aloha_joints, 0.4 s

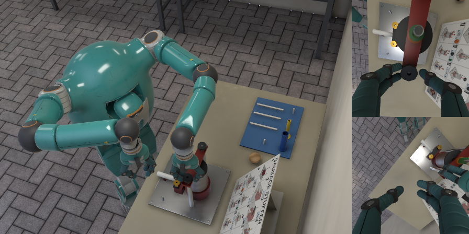R joints 126 59 -89 85 118 -96 -22, 490 -153 351, -1 0 -100, 26 96 0, 27, tips 0 -22 145, 12 22 147, -12 21 147. L joints 110 29 -75 64 -82 93 96, 542 -4 225, 1 0 -100, 80 60 1, 35, tips 0 27 146, 12 -25 146, -12 -25 147. Torso joints 467. Base. Camera 1176 -390 1463, -55 32 -77, 60 79 -10
[1.913, 0.500, -1.317, 1.125, -1.423, 1.629, 1.681, 0.28, 0.000, 0.027, 0.146, 0.012, -0.025, 0.146, -0.012, -0.025, 0.147, 2.199, 1.022, -1.546, 1.476, 2.068, -1.677, -0.391, 0.21, 0.000, -0.022, 0.145, 0.012, 0.022, 0.147, -0.012, 0.021, 0.147, 0.467, 0.000, 0.000, 0.000]

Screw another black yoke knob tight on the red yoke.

[1.932, 0.510, -1.355, 1.136, -1.388, 1.607, 2.640, 0.22, 0.000, 0.021, 0.146, 0.012, -0.025, 0.147, -0.012, -0.025, 0.147, 2.199, 1.022, -1.546, 1.476, 2.068, -1.677, -0.391, 0.22, 0.000, -0.023, 0.145, 0.012, 0.021, 0.147, -0.012, 0.022, 0.147, 0.467, 0.000, 0.000, 0.000]
